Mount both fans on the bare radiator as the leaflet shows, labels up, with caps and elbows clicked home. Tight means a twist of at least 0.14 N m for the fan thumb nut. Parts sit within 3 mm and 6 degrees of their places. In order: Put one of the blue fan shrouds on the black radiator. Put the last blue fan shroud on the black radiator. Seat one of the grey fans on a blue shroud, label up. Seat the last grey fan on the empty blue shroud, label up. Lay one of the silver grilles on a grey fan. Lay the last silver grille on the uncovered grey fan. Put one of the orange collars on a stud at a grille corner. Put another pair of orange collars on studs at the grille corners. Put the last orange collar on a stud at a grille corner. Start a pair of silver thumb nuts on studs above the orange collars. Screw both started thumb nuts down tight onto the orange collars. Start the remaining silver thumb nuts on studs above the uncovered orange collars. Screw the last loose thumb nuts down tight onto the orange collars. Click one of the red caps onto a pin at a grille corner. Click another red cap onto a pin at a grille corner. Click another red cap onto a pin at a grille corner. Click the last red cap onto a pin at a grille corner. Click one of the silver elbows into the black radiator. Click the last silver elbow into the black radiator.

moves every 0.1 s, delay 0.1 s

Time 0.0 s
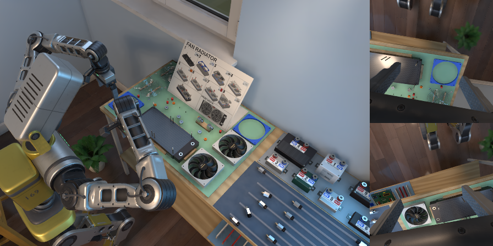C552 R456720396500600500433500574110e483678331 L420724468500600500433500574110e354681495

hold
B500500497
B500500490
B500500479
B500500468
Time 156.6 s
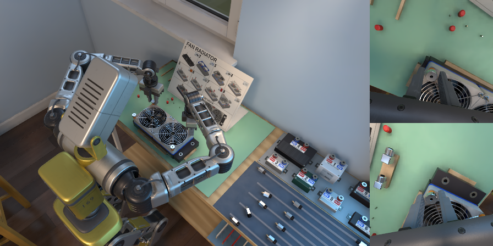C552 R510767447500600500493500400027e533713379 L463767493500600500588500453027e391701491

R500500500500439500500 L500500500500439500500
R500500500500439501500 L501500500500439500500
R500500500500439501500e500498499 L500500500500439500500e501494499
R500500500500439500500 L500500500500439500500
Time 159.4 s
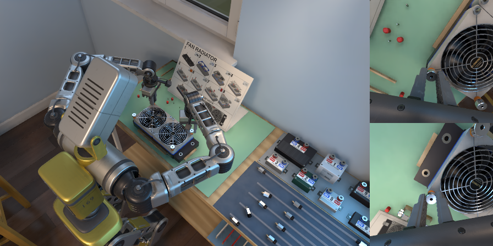C552 R510767447500600500400500510018e533713379 L463767493500600500451500413019e391704492

R500500500500560500500 L500500500500561500500
R500500500500561500500 L500500500500560500500
R500500500500561500500 L500500500500560500500e501500500
R500500500500560500500 L500500500500561500500
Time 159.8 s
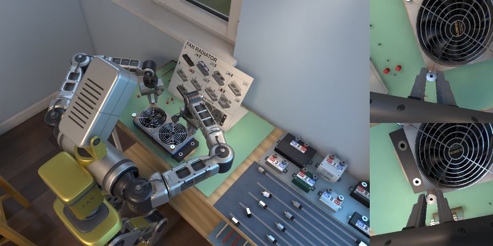C552 R510767447500600500434500575019e533713379 L463767493500600500405500470018e391706492

R500500500500560500500e501498499 L500500499500561500500
R500500500500556500500 L499500500500556500500
R500500500500537500500 L500500500500536500500
L500500500
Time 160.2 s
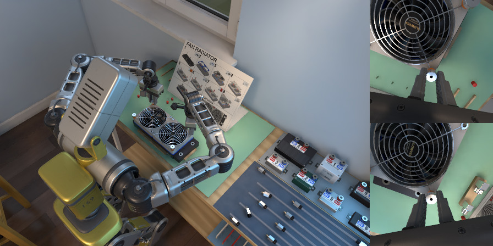C552 R510767447500600500523500597019e533713379 L463767493500600500420500561018e391706492

R500500500500503500500
L500500500500501500500
hold
R500500500500502500500 L500500500500504500500
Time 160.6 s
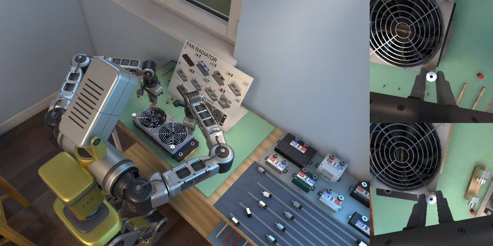C552 R510767447500600500536500593019e533713379 L463767493500600500428500569018e391707492

R500500500500515500500 L500500500500516500500
R500500500500526500500 L500500500500527500500
R500500500500520500500 L500500500500521500500e500498500
R500500500500508500500 L500500500500509500500
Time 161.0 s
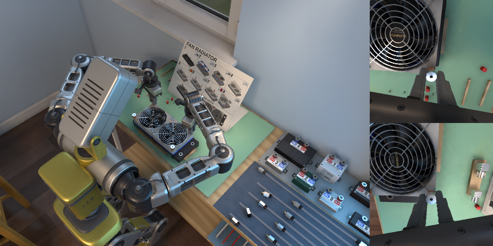C552 R510767447500600500553500585018e533713379 L463767493500600500444500583019e391707492

hold
hold
R500500500500501500513 L500500500500500500512
hold
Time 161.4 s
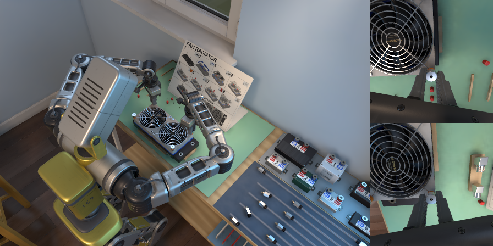C552 R510767447500600500558500581018e533713379 L463767493500600500450500587019e391706492

hold
hold
R500499500 L500499500
R500494500 L500493500
R502488500500499500500 L500487501500498500500
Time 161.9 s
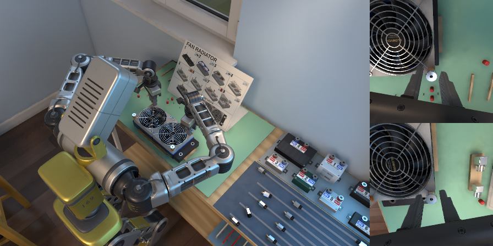C552 R510767447500600500559500581031e533713379 L463767493500600500450500587031e391706492

R507486502500494500500 L502487502500490500500
R515489505500487500493 L504491504500478500500
R524496509500474500500 L505495505500464500500
R532503512500462500500 L506497505500454500493
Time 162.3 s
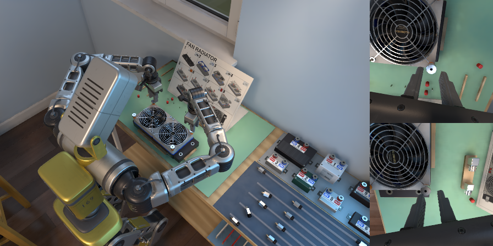C552 R515762449500600500547500588024e533711379 L464762494500600500432500573031e391704492

R537509514500455500500e497502507 L506498505500448500500e507494498
R540513514500451500500e495503509 L506499506500446500500
R540514514501451500500e493506512 L506500506500446500500
R539516514501452500500e491505514 L505501506500447500500
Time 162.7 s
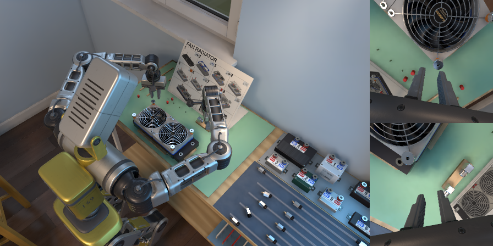C552 R531766454500600500483500599024e532712382 L466761497500600500400500507024e394702491

R535517513500456499500 L505501505500447500500
R530516511500463499500 L506501505500446500500
R520515507500476499500 L506502505500445500500
R512513504501489499500 L506503506500445500500
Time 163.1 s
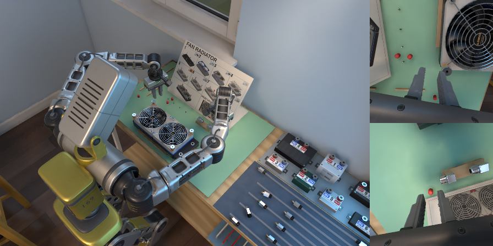C552 R545773459500600499432500573024e527715389 L468762499500600500425500434024e397702491

R505507502501496500500 L506504506500445500500
R502502501500499500500 L506504506500445500500
L505505506500445500500
R500500500 L505505505501446500500
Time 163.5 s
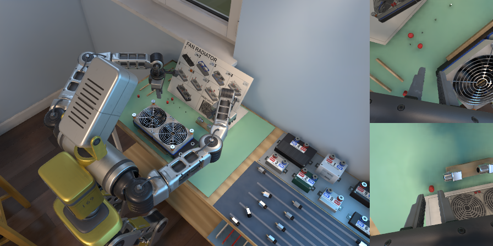C552 R547775460500600500428500569024e525717392 L471764502500600499495499400024e400702490

L506505505501446500500e507498498
L506505506500445500500e509498498
L506506506500445500500e508498497
L506507505500445500500
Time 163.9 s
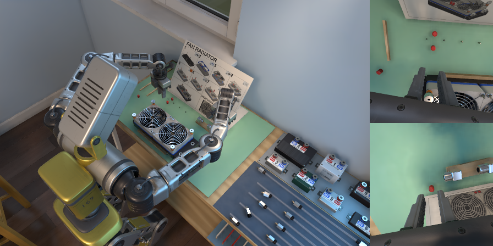C552 R547775460500600500428500569024e525716392 L473766504500600500568500427024e403702489

L506507506500445500500
L505507506500445500500
L505508506500445500500
L506508506501446500500
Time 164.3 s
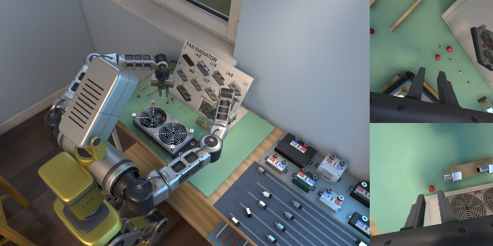C552 R547775460500600500428500569024e525717392 L476769507500600500600500498024e406703488

L506508505500448500500
L505509505500452500500
L504511504500466500500
L503511503500482500500
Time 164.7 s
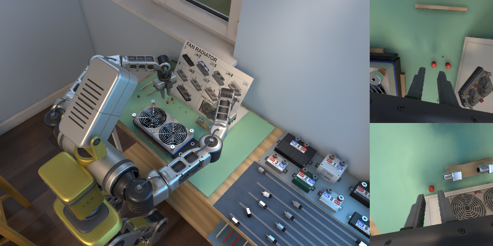C552 R547775460500600500428500569024e525717392 L478773509500600500576500565024e410704487

L502508502500493500500
hold
hold
hold
L500504500
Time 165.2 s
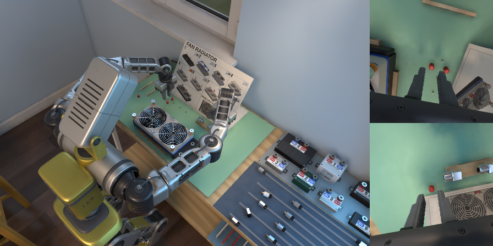C552 R547775460500600500428500569024e525717392 L479775509500600500569500572024e412706487

L501510500
L501517499
L501520499
L501518500
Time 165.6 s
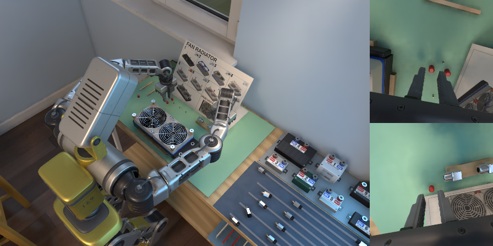C552 R547775460500600500428500569024e525717392 L479779509500600500570500572024e412708487

L500513500
L500507500
hold
hold
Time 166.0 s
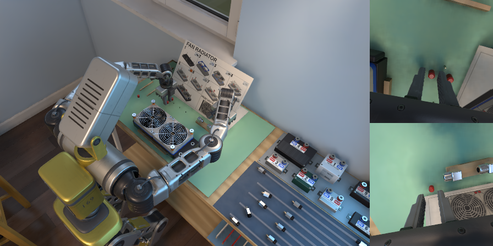C552 R547775460500600500428500569024e525717392 L479785509500600500569500572024e413711486

L500500500500500500476
hold
hold
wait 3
L500494499
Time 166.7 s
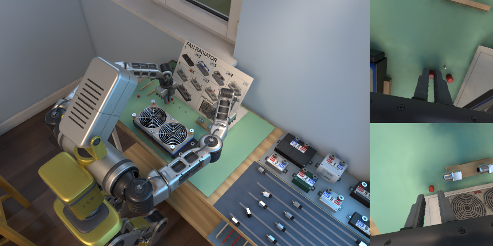C552 R547775460500600500428500569024e525717392 L479785509500600500570500572011e413711486

L501486495
L503475483
L504468470
L506463460e496471498
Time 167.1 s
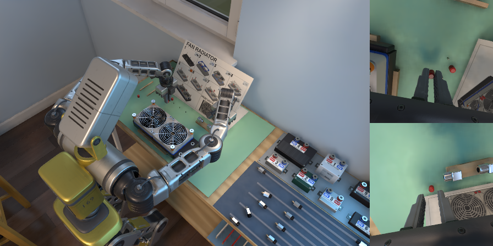C552 R547775460500600500428500569024e525717392 L480780506500600500570500572011e412708487

L507463454e499472496
L507467455
L505474460
L506484461
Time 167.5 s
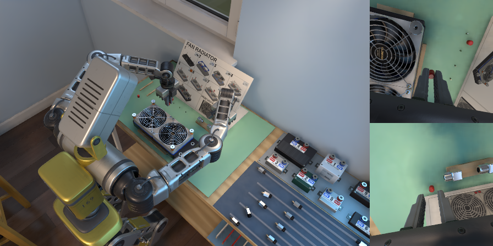C552 R547775460500600500428500569024e525717392 L482765488500600501569500572011e411697485

L505495462
L504503472
L503508484
L501507493
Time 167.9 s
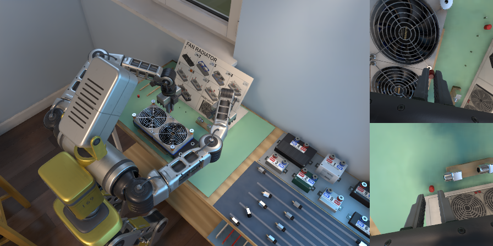C552 R547775460500600500428500569024e525717392 L484761473500600500569500572011e414693483

L500505498
hold
hold
hold
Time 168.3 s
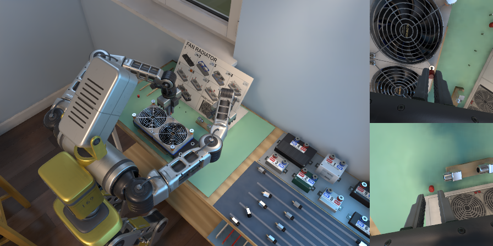C552 R547775460500600500428500569024e525717392 L485763472500600500570500572011e415694483

hold
L501503500
L501507500
L500509500
L500509500
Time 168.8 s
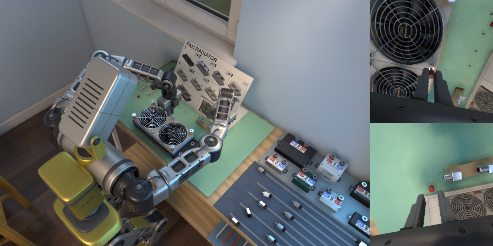C552 R547775460500600500428500569024e525717392 L485764472500600500570500572011e415695483

L500509500
L500508500
hold
L500501500
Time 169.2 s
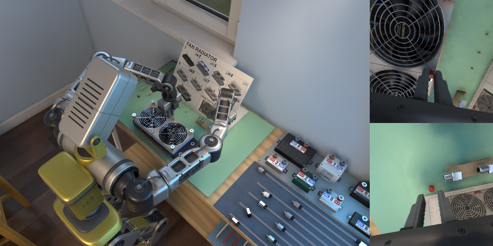C552 R547775460500600500428500569024e525717392 L485768472500600500569500572011e416697483

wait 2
L500505500
L500509500
L500514500
L499517500
L499517501
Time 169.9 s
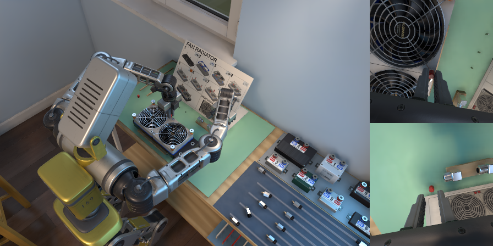C552 R546775460500600500428500569024e525716392 L485768472500600500569499572011e416697483

hold
L499512501
L499508501
L499503500
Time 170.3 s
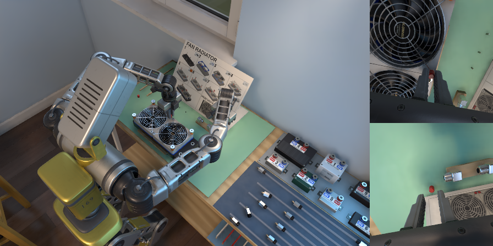C552 R546775460500600500428500569024e525717392 L485769472500600500570500572011e416697484

L499498500
hold
L500497500
hold
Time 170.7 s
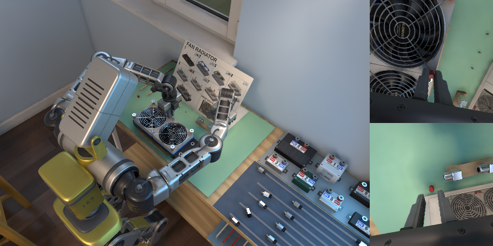C552 R547775460500600500428500569024e525717392 L485769472500600500570500572011e416697484

hold
L500500500
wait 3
L500500500500500500513
hold
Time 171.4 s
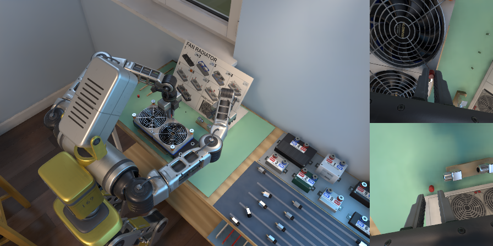C552 R547775460500600500428500569024e525716392 L485769472500600500570500572011e416697483

hold
hold
hold
L499494500
L499486501
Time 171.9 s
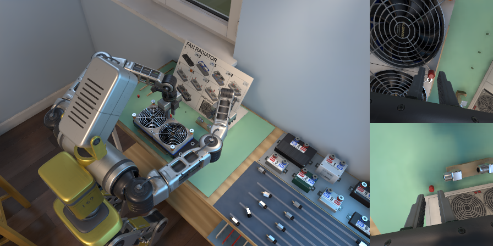C552 R547775460500600500428500569024e525717392 L485768472500600500570500572024e416697483

L494484507500504500500
L487487514500509500500
L477492525500520500500
L468495534500531500500
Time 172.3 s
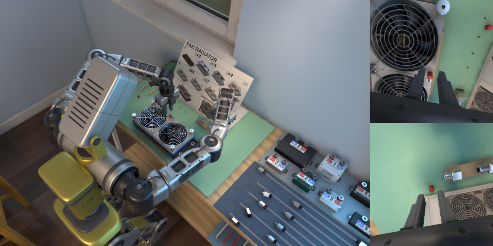C552 R547775460500600500428500569024e525717392 L481762476500600500576500565024e412695485

L461499541500540500500
L458500545500544500500
L456503547500546500500
L456507546500546500500
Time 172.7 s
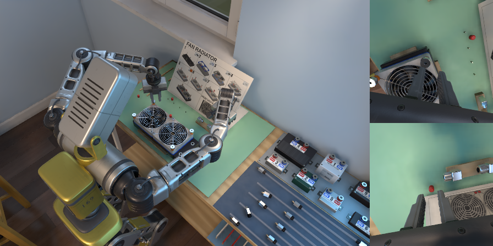C552 R547775460500600500428500569024e525717392 L464762493500600500599500512024e395697490

L457514545501546500500
L459519544501544500500e469511501
L464520539500539501500
L470520532500532501500
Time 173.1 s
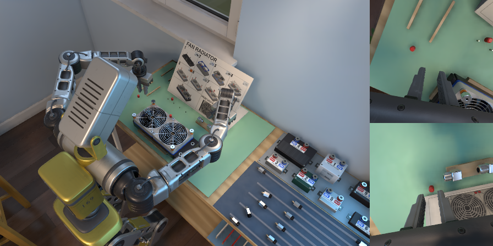C552 R547775460500600500428500569024e525717392 L446768512501600500587499450024e379702491

L479518522501520500500
L488515513501509500500
L495509505
L499504501
